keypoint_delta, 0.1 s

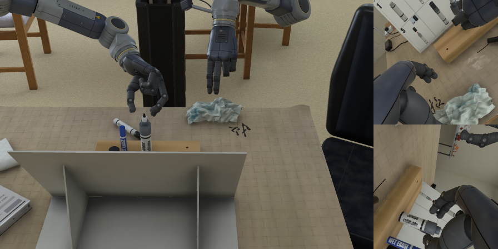R -111 699 994, -13 46 -88, 99 1 -15, 36, tips 15 21 124, 24 72 125, 6 73 125, -10 40 65, -21 39 60. L 71 693 1121, -1 100 -1, 12 1 99, 90, tips 15 6 124, 23 -99 125, 6 -100 125, -10 -40 66, -21 -39 60. Base. Camera 1691, 0 60 80, 100 1 0

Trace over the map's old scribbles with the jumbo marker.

R511501488503501498512501501t500500500r500500499l500500500 L500520499501499507500500498t500500500i500500500m500500500r500500500l500500500 B500500500
